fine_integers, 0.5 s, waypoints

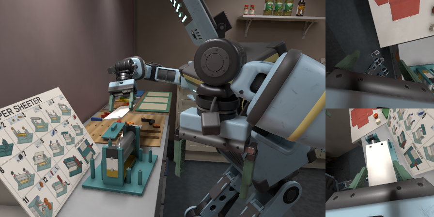R 450 -136 219, 15 71 -69, 89 -40 -21, 73. L 329 418 240, 0 1 -100, 70 -71 -1, 110. Base. Camera 506 747 471, -24 -93 -27, -97 24 3
45029,-13607,21863,-21134,-12492,-7141,7311,32873,41802,23957,-28992,-11941,26,11000,0,0,0

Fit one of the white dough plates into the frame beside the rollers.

51094,-6240,19279,-20936,-12120,-6674,6828,32888,41827,23953,-29003,-11947,28,11000,4,9,1
